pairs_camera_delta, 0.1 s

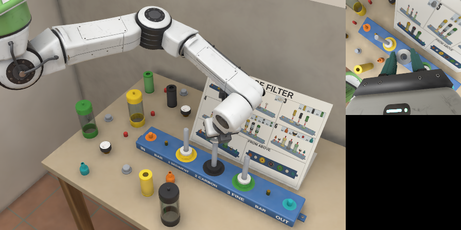R 132 60 1128, -7 29 95, 98 -15 12, 38. Base. Camera 1002, -3 -74 -68

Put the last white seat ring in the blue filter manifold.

position x=+0 y=+6 z=+3 rotation rx=-0.1 ry=+0.0 rz=+0.0 grip=-5 | base forward=+0 left=+0 turn_left=+0.0
